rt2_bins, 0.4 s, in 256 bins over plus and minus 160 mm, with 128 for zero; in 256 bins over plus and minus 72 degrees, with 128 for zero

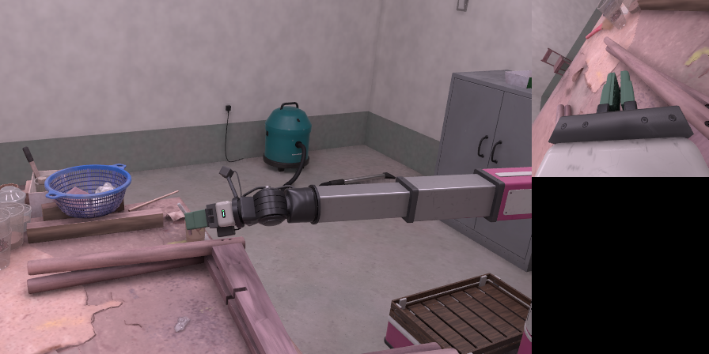R 229 1078 153, 47 84 -26, 71 -54 -45, 6. Camera -810 1428 707, 83 -42 -37, -44 -90 5

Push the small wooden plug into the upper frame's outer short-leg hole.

0 142 76 130 134 89 162 254
